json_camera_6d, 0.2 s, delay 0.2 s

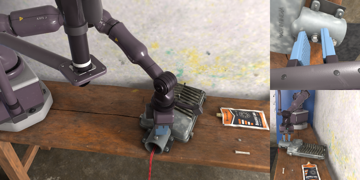R 79 116 792, 0 74 67, 5 67 -74, 22. Camera 695, 0 -74 -67
{"arm": {"position": [0.079, 0.116, 0.792], "rotation": [0.999, -0.032, 0.041, 0.052, 0.671, -0.739], "gripper": 0.022}}

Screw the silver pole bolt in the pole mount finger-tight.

{"arm": {"position": [0.077, 0.102, 0.779], "rotation": [0.984, -0.118, 0.135, 0.179, 0.662, -0.728], "gripper": 0.050}}
